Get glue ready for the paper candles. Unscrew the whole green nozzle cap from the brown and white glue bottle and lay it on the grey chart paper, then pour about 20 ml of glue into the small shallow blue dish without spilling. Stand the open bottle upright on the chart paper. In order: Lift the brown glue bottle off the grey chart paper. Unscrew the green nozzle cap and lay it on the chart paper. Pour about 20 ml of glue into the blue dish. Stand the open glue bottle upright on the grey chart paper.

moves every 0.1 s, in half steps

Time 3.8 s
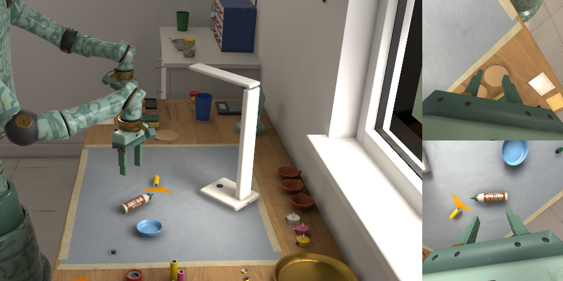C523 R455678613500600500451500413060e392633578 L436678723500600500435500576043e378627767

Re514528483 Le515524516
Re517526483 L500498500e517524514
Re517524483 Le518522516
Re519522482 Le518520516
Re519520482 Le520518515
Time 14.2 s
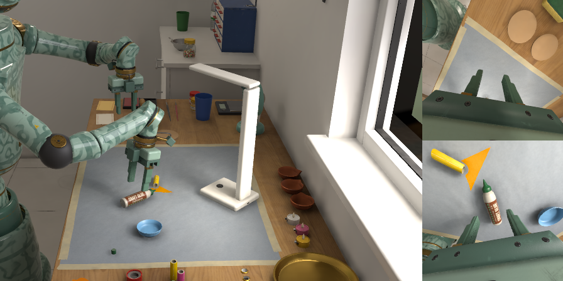C523 R459695619487598488567500425060e412649579 L440669702500600500589500546043e403636761

hold
hold
R499508498500498500495
R497518497500496500500
R499530496502494499495
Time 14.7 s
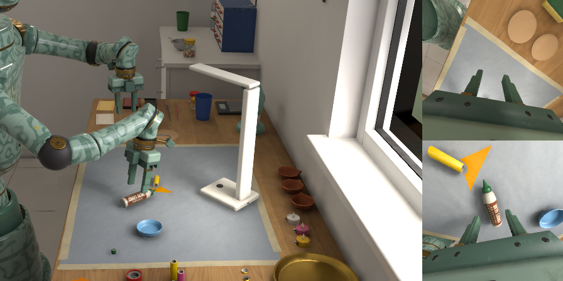C523 R459697619487598488568500427050e411650579 L440669702500600500589500546043e403636761

R499538496500494497500
R499542498499496498494
R499538498
R500528500
R499518498
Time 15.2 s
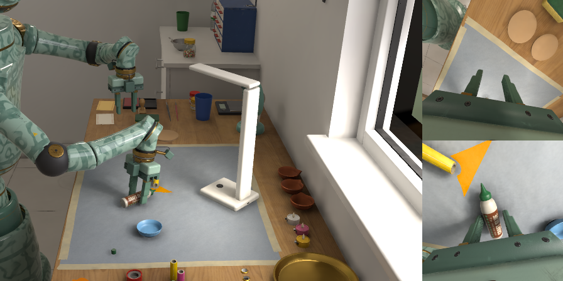C523 R459707618488598488570500428044e408656581 L440669702500600500589500546043e403636761

R498508501
R498502501
hold
hold
R499498498500500500495
hold
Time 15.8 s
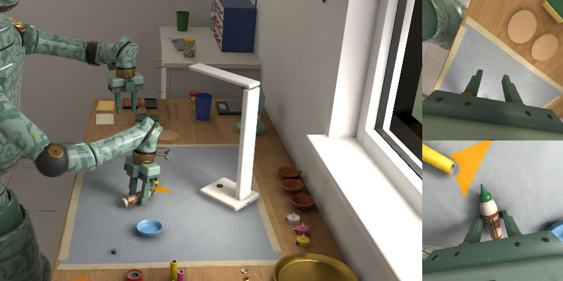C523 R459708618488598488570500428039e408656581 L440669702500600500589500546043e403636761

R500500500500500500495
hold
R498498501500500500495
hold
R500498500502500499495
